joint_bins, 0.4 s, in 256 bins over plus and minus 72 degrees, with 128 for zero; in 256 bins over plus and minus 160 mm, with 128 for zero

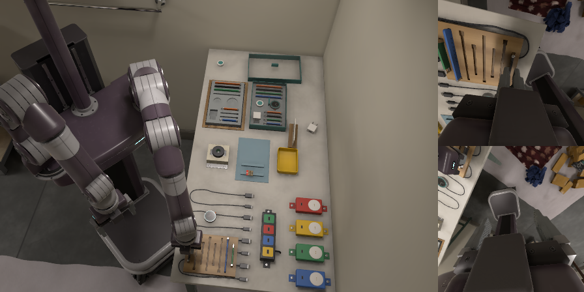R joints -10 -3 37 117 0 29 10, 320 -135 1053, 0 0 -100, 0 -100 0, 94. L joints -25 59 18 74 0 29 -22, 475 1 870, 0 0 -100, -73 -68 0, 10. Torso joints 801. Base. Camera 853 -194 2146, -41 36 -84, 66 75 0

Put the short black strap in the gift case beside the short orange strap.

128 128 128 128 128 128 128 255 128 130 128 126 128 127 128 27 128 128 128 128
